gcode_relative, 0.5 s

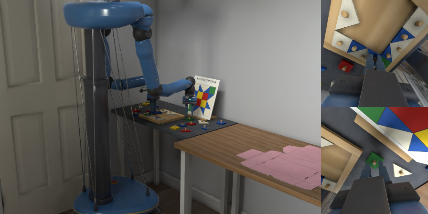R 495 -198 46, 0 0 -100, 71 -71 0, 26. L 357 29 52, 0 0 -100, -93 -36 0, 11. Base. Camera -1365 -2098 810, 62 74 -26, 77 -64 0

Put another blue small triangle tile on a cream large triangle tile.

T1 G91 G1 X0.2 Y1.4 Z-5.4
T2 G91 G1 X0.9 Y0.8 Z-6.4 A0.0 B0.0 C0.0 S0.0
